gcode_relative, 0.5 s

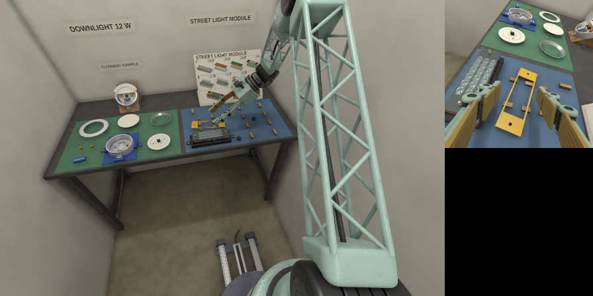R 894 49 86, 3 74 -67, 99 7 12, 77. Camera 57 193 755, 65 -14 -74, -21 -98 0

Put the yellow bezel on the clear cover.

G91 G1 X8.2 Y3.9 Z-11.4 A5.6 B6.4 C-10.0 S77.1
